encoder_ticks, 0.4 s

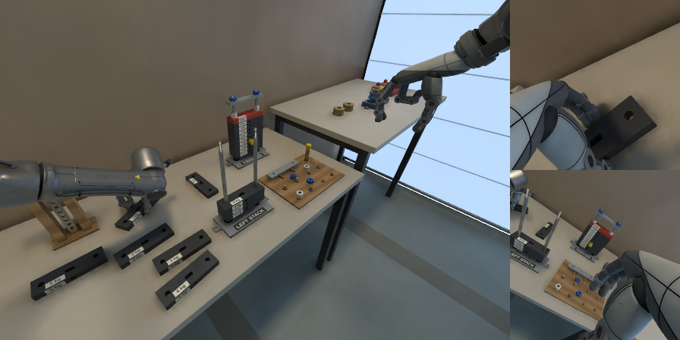R joints 109 107 -86 119 110 -64 11, 534 -422 372, 0 0 -100, 90 43 0, 61, tips 12 12 134, 26 90 136, 7 90 136, -11 43 71. L joints 85 43 -104 85 66 -82 126, 745 275 20, -8 4 -100, -48 -88 0, 56, tips 13 -15 134, 26 -87 136, 7 -87 135, -11 -44 71. Torso joints 617. Base. Head -11 36. Camera 142 -18 572, 79 -15 -59, -19 -98 0
3285,3262,1071,3403,3295,1324,2176,61,12,12,134,26,90,136,7,90,136,-11,43,71,3015,2540,861,3010,2802,1114,3477,56,13,-15,134,26,-87,136,7,-87,135,-11,-44,71,617,0,0,2048,1924,2456

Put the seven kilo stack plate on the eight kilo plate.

3285,3261,1071,3403,3295,1324,2176,62,12,12,135,26,90,136,7,90,136,-11,43,71,3010,2537,860,3006,2797,1118,3481,52,14,-18,134,26,-85,136,7,-85,135,-11,-43,71,617,0,0,2048,1924,2456
